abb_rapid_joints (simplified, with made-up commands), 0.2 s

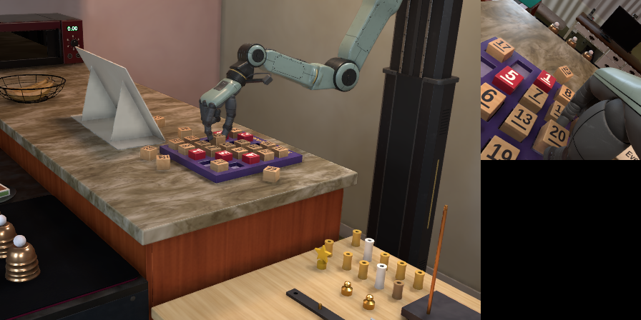R joints 12 22 87 8 -70 -11, 729 -90 63, 6 1 -100, 100 -1 6, 18, tips 19 30 149, 20 81 150, 8 53 78, -14 51 69. Torso joints 805. Base. Camera 1744 1278 585, -59 -73 -33, -78 62 4
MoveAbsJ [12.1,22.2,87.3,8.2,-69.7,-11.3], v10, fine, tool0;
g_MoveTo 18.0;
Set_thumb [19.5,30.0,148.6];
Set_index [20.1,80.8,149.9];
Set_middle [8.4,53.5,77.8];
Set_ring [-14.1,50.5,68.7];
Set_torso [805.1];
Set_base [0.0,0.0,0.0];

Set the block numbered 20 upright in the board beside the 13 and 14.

MoveAbsJ [12.2,22.1,86.7,8.3,-69.1,-11.5], v30, fine, tool0;
g_MoveTo 3.0;
Set_thumb [20.6,36.9,147.1];
Set_index [21.4,74.8,148.8];
Set_middle [8.3,53.4,78.2];
Set_ring [-14.1,50.5,68.6];
